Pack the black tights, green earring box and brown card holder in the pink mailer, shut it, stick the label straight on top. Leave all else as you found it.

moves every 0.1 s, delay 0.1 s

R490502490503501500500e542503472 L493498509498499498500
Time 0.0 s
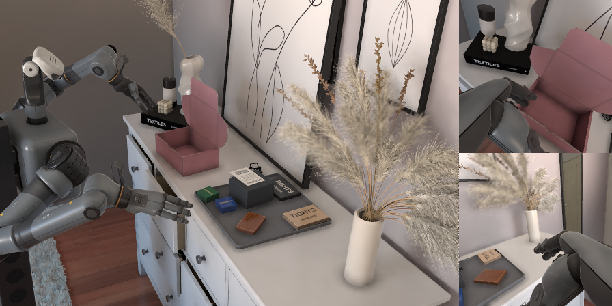C527 R466703558555567550579478443096t517487622i529606623m506607625r482607621e329718542 L426681707560567457478461410096t517513622i529394623m506393625r482393621e310682751

R488493497e546508473 L497491510
R490493491e541497474 L495490511e555492498
R490489490e538487474 L493484511e555483498
R489482490e539482473 L492478510499499498500e554476498
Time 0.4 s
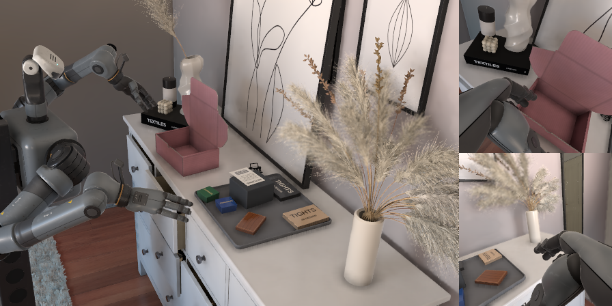C527 R465698560553566553582477447096t517487622i529606623m506607625r482607621e330717542 L427676707560565454475460412096t517513622i529394623m506393625r482393621e310680751

R488477490e541479471 L492473510e555472498
R489477491504502500500e541479471 L492473510e555472498
R489480491e539479472 L492475510e555472498
R489481491e538479473 L491477511e554473498
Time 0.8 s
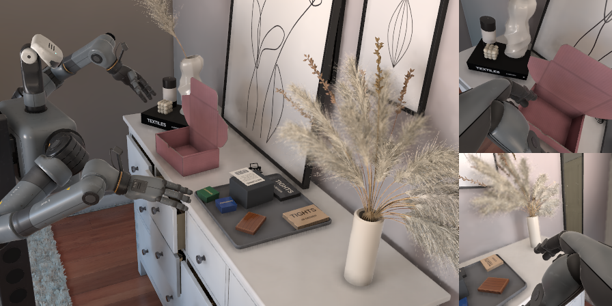C527 R465687560553566554582478447096t517487622i529606623m506607625r482607621e331708542 L427665707560565454475460412096t517513622i529394623m506393625r482393621e310671751

R488482491e538480474 L491478511e553474498
R487481491e538480474 L490478511e554473498
R486481491e538480474 L490477511e554473498
R486482491504502499500e538481474 L490476512e555473498
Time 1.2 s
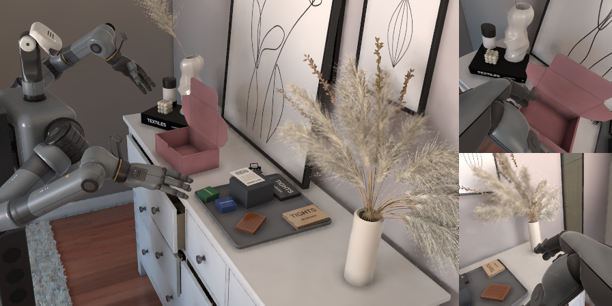C527 R465678560553566554582477447096t517487622i529606623m506607625r482607621e330698542 L426656707560565453475460412096t517513622i529394623m506393625r482393621e309661751

R487484492e538483474 L490478512e555475498
R486485491e538483475 L489480513e554475498
R486487491e537484476 L489481513e553476498
R485492491e537487477 L489486513e553480499
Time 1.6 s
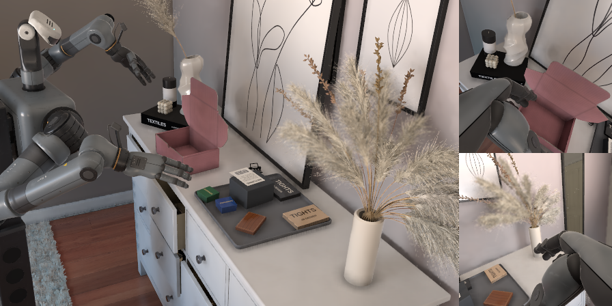C527 R466670560553566554582477448096t517487622i529606623m506607625r482607621e330690542 L426648707560565453475460412096t517513622i529394623m506393625r482393621e309653751

R485499492e538495476
hold
L488499514499498498500
hold
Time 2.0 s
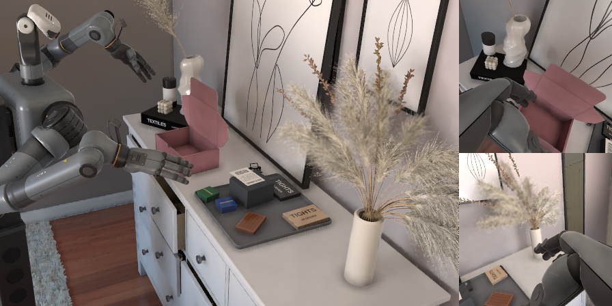C527 R466669560552566554582477448096t517487622i529606623m506607625r482607621e329688543 L427647707560565453475460412096t517513622i529394623m506393625r482393621e308651751

hold
R488499499512500499500e556526482 L483497522501497498500
R494494505522495498500e568536485 L476496532503495499500
R499490509531489498500e571531483 L469495542503494499500e533496501
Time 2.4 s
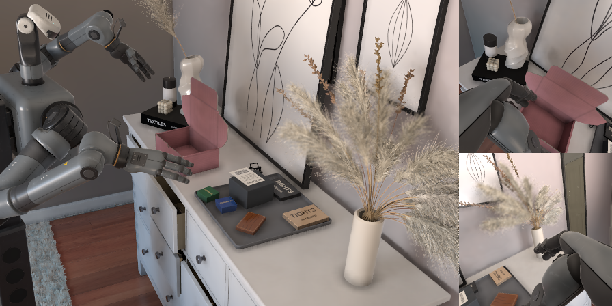C527 R467667562551557565584483448096t517487622i529606623m506607625r482607621e335696545 L424647710560567456476463410096t517513622i529394623m506393625r482393621e305650751

R501488513535485498500e571526484 L463496548503493499500e527500502
R501485517536484498500e573525489 L458497551503492498500e522503502
R500484519535484498500 L455498554502491498500e522506503
R499483521534483498500 L452500555500491497500e522514504
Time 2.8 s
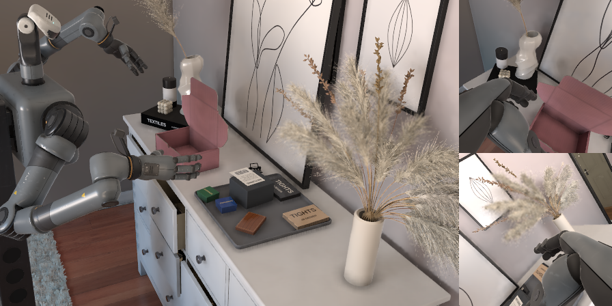C527 R472661566536513593593506463096t517487622i529606623m506607625r482607621e348707549 L416645719560572464478471407096t517513622i529394623m506393625r482393621e294649749

R498482523533482499500 L451502554499491496500e523521505
R497481523532481501500 L446502556499489496500e524522505
R495480524530480502500 L442499556500488495500e521520505
R493479524528479504500 L439499555500489494500e516518504
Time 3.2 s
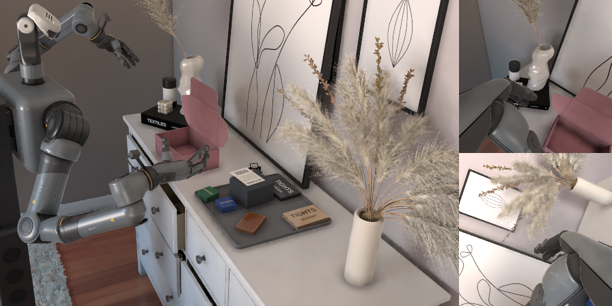C527 R476655572514465593597522494096t517487622i529606623m506607625r482607621e361715556 L407643730560575473481481404096t517513622i529394623m506393625r482393621e285653746

R492477525527477505500 L435494553502489493500
R490476526526475506500 L433486550504489492500e499493500
R488476527524474507500 L435476543507490490500e491472496
R485474526522472508500 L442471534506492488500e492465497
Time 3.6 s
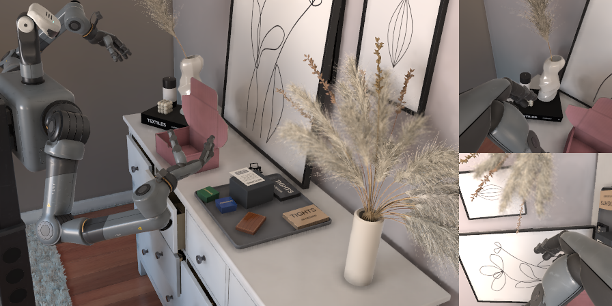C527 R480650576496429571588531536096t517487622i529606623m506607625r482607621e371718560 L398640740560578482482491402096t517513622i529394623m506393625r482393621e278658743

R483473525521471508500 L449471525503495486500e496465499
R482472526519470509500 L456468517e495455500
R480471526518469509500 L463467510
R478471524517469510500 L467467507501497484500
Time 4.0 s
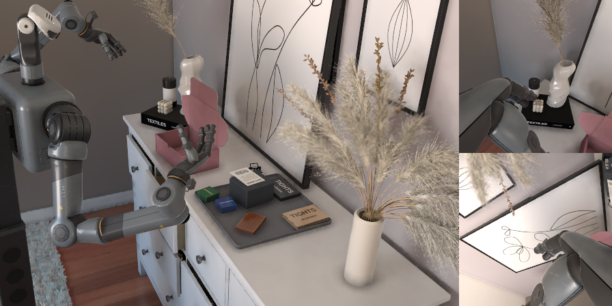C527 R483645581492408539558528576096t517487622i529606623m506607625r482607621e379719561 L394641745559579485484493402096t517513622i529394623m506393625r482393621e275661741

R477471524515469511500
R475469525513468512500
R474468525512467513500
R473468524509467514500 L465468507
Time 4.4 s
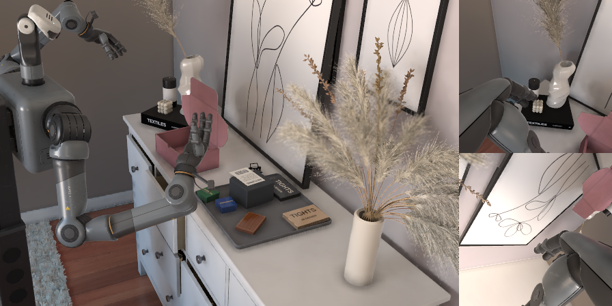C527 R485641585509402515514516598096t517487622i529606623m506607625r482607621e383719561 L394641745560579485484493402096t517513622i529394623m506393625r482393621e275661741

R472469523506466514500
R472469523504465515500
R471469523503465516500
R471470524500466518500
